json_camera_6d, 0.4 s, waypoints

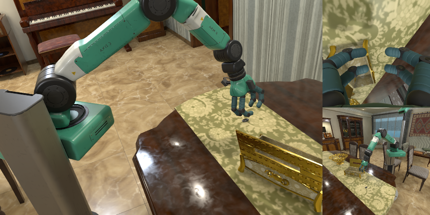R 336 13 1033, 45 81 39, 72 -58 38, 31, tips 18 -24 131, 18 23 131, -18 23 131, -18 -23 130. Camera 766, -14 -83 -54
{"arm": {"position": [0.336, 0.013, 1.033], "rotation": [-0.533, -0.107, 0.839, 0.718, -0.583, 0.381], "gripper": 0.031, "thumb": [0.018, -0.024, 0.131], "index": [0.018, 0.023, 0.131], "middle": [-0.018, 0.023, 0.131], "ring": [-0.018, -0.023, 0.130]}}

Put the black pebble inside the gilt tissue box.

{"arm": {"position": [0.354, 0.008, 1.098], "rotation": [-0.868, 0.177, 0.464, 0.274, -0.608, 0.745], "gripper": 0.031, "thumb": [0.018, -0.024, 0.130], "index": [0.018, 0.023, 0.131], "middle": [-0.018, 0.023, 0.131], "ring": [-0.018, -0.023, 0.130]}}
